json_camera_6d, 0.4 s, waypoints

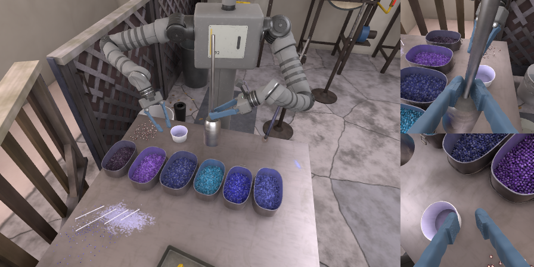R -170 -31 1137, 40 88 27, -81 48 -34, 26. L 56 -81 1009, -86 30 42, 20 -57 80, 13. Camera 874, 1 -71 -70
{"right": {"position": [-0.170, -0.031, 1.137], "rotation": [0.425, 0.089, -0.901, -0.813, 0.475, -0.337], "gripper": 0.026}, "left": {"position": [0.056, -0.081, 1.009], "rotation": [-0.478, -0.766, -0.430, 0.196, -0.571, 0.797], "gripper": 0.013}}

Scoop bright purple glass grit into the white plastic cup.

{"right": {"position": [-0.274, -0.041, 1.100], "rotation": [0.346, 0.244, -0.906, -0.911, 0.320, -0.261], "gripper": 0.050}, "left": {"position": [-0.002, -0.076, 1.001], "rotation": [-0.434, -0.888, -0.153, 0.442, -0.358, 0.822], "gripper": 0.000}}
